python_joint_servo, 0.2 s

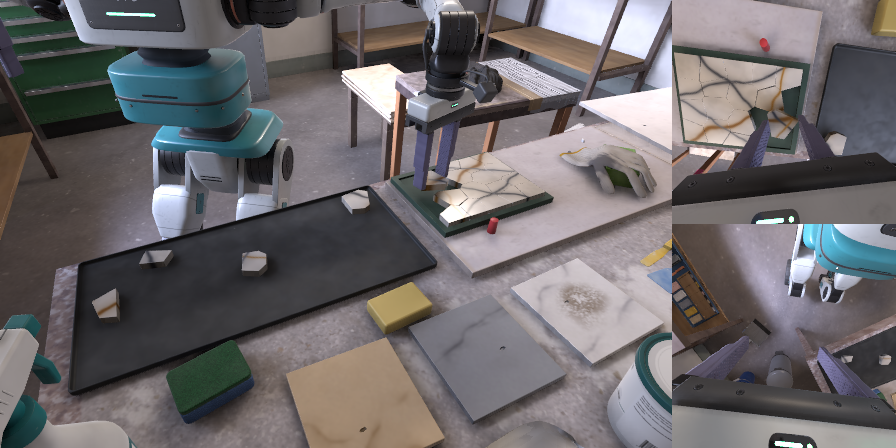R joints 132 49 -97 120 -54 98 -109, 321 -189 291, 0 0 -100, 0 100 0, 128. L joints 89 125 -94 115 -91 85 41, 182 574 72, 0 -1 -100, 78 -63 1, 53. Torso joints 303. Camera 870 540 508, -75 -17 -64, -21 98 -2
right.servo_j([2.310, 0.862, -1.698, 2.095, -0.937, 1.710, -1.895])
right.gripper.move(0.128)
left.servo_j([1.552, 2.178, -1.635, 2.014, -1.589, 1.492, 0.724])
left.gripper.move(0.053)
torso.move(0.303)

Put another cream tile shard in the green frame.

left.servo_j([1.541, 2.227, -1.647, 1.967, -1.594, 1.474, 0.725])
left.gripper.move(0.049)
